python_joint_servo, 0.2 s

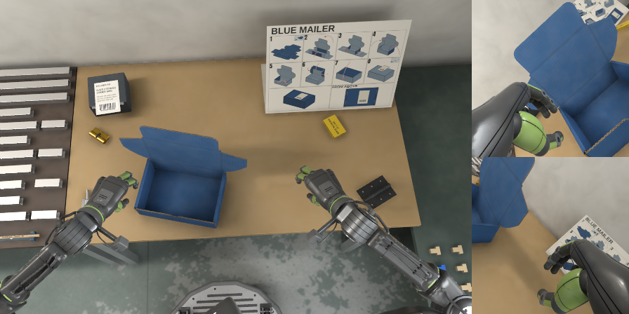R joints 77 83 -61 134 74 -54 32, 430 -245 180, 27 14 -95, 86 40 30, 32, tips 15 23 124, 23 70 125, 7 71 125, -10 40 67, -21 39 60. L joints 51 77 -32 134 71 -62 32, 434 228 185, 28 -13 -95, -87 39 -30, 30, tips 15 -24 124, 24 -69 125, 6 -69 125, -10 -41 66, -22 -39 60. Torso joints 297. Base. Camera 111 -45 1290, 35 -1 -94, -4 -100 0
right.servo_j([1.336, 1.455, -1.062, 2.337, 1.287, -0.935, 0.563])
right.gripper.move(0.032)
right.move_thumb(0.015, 0.023, 0.124)
right.move_index(0.023, 0.070, 0.125)
right.move_middle(0.007, 0.071, 0.125)
right.move_ring(-0.010, 0.040, 0.067)
right.move_little(-0.021, 0.039, 0.060)
left.servo_j([0.888, 1.336, -0.550, 2.340, 1.231, -1.081, 0.562])
left.gripper.move(0.030)
left.move_thumb(0.015, -0.024, 0.124)
left.move_index(0.024, -0.069, 0.125)
left.move_middle(0.006, -0.069, 0.125)
left.move_ring(-0.010, -0.041, 0.066)
left.move_little(-0.022, -0.039, 0.060)
torso.move(0.297)
base.move(0.000, 0.000, 0.000)

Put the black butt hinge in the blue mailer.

right.servo_j([1.343, 1.454, -1.057, 2.355, 1.280, -0.948, 0.580])
right.gripper.move(0.033)
right.move_little(-0.021, 0.039, 0.059)
left.servo_j([0.874, 1.367, -0.542, 2.348, 1.245, -1.055, 0.561])
left.move_ring(-0.010, -0.041, 0.067)
left.move_little(-0.021, -0.039, 0.059)
base.move(0.005, -0.005, 0.011)
